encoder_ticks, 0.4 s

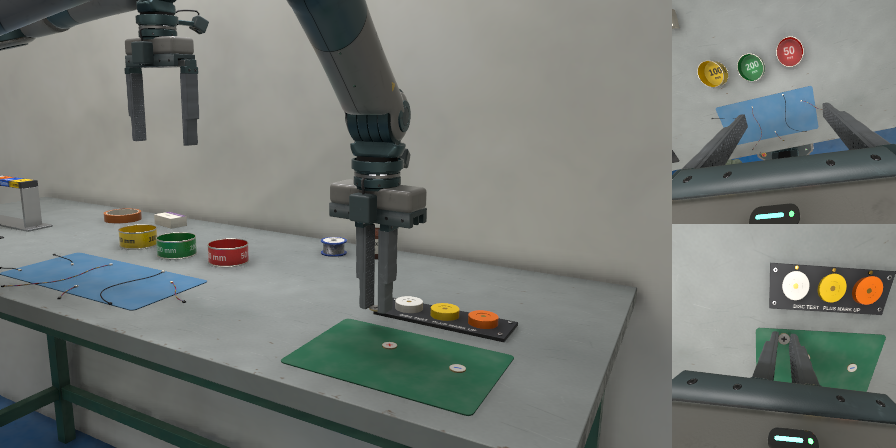R joints -52 132 12 89 125 -48 10, 590 -542 42, 1 0 -100, -1 -100 0, 19. L joints 103 3 -85 79 -78 98 -102, 594 -94 251, 0 0 -100, 0 -100 0, 128. Torso joints 643. Camera -103 -972 339, 79 57 -22, 59 -81 0
1460,3549,2181,3055,3467,1506,2157,19,3221,2077,1083,2944,1157,3164,883,128,643

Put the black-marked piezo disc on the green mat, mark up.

1465,3533,2150,3112,3428,1551,2192,12,3220,2077,1083,2944,1157,3163,883,128,643
